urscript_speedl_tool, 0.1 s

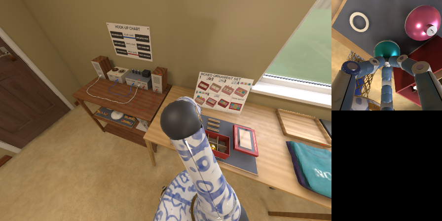R 161 680 348, 5 99 -10, 99 -6 -10, 8, tips 0 -12 147, 11 6 147, -10 6 147. Base. Camera 760, 0 75 66, 100 0 0

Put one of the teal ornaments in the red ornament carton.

speedl(in_tool([-0.005, 0.003, -0.057, 0.00, 0.00, 0.00]), a=5)
rq_move(255)
set_thumb([0.000, 0.000, 0.000])
set_index([0.009, -0.002, 0.012])
set_middle([0.000, 0.000, 0.000])
set_base([0.000, 0.000, 0.00])
